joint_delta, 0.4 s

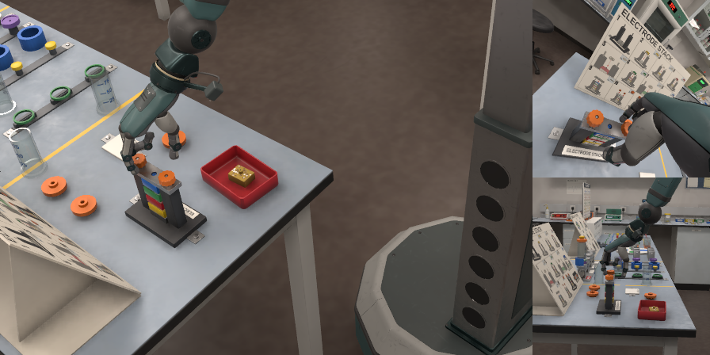R joints -71 79 72 -9 1, 253 627 986, -1 0 -100, 33 94 0, 34, tips 15 14 125, 16 84 125, 7 44 74. Torso joints 980. Base. Camera -609 1089 1826, 56 -45 -69, -70 -71 -10

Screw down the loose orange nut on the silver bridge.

R516507481510487498t500499500i499494500m500500500
